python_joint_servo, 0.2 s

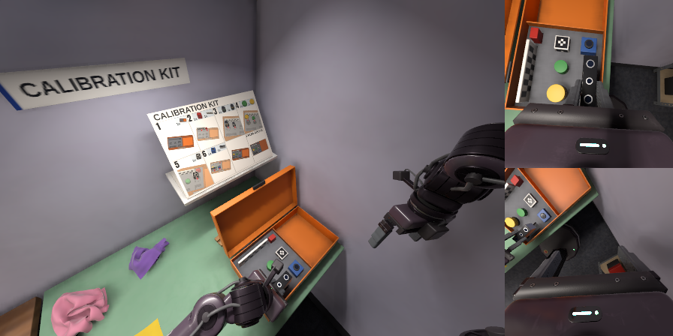R joints 23 124 -23 131 -71 26 122, 303 -415 322, 0 0 -100, 0 -100 0, 110. L joints 2 18 -57 118 -25 -66 29, 299 -118 108, 29 -48 -83, -85 -52 0, 27. Torso joints 798. Base. Head -9 39. Camera 138 -18 741, 77 -11 -63, -15 -99 0
right.servo_j([0.395, 2.171, -0.394, 2.290, -1.237, 0.449, 2.131])
right.gripper.move(0.110)
left.servo_j([0.030, 0.321, -0.994, 2.053, -0.437, -1.154, 0.512])
left.gripper.move(0.027)
torso.move(0.798)
base.move(0.000, 0.000, 0.000)
head.move(-0.150, 0.680)

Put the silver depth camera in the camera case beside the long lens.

right.servo_j([0.397, 2.172, -0.394, 2.293, -1.237, 0.449, 2.133])
left.servo_j([0.065, 0.361, -1.060, 2.012, -0.350, -1.089, 0.496])
left.gripper.move(0.000)
